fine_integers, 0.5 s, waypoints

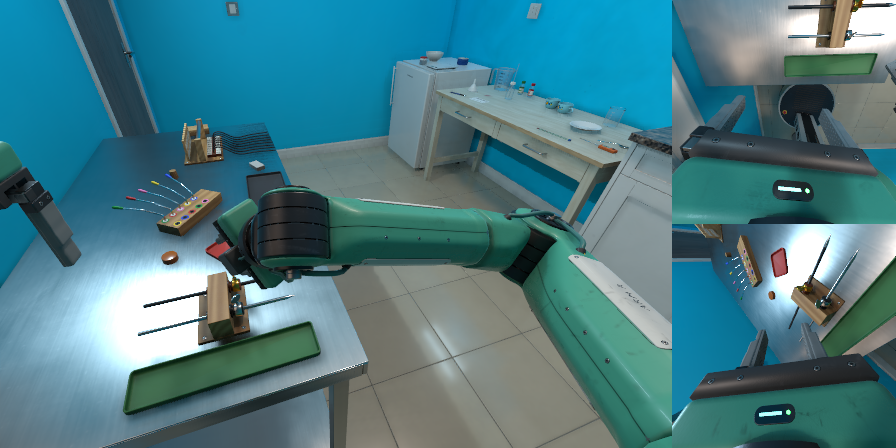R 523 103 227, 60 48 -65, -42 -50 -76, 50. L 431 313 327, 0 0 -100, 0 -100 0, 110. Camera 141 -9 560, 79 -10 -60, -12 -99 0
52296,10259,22738,-21596,8765,-5300,4995,43143,31255,32734,31400,18,-44,11000

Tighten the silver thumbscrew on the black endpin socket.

done
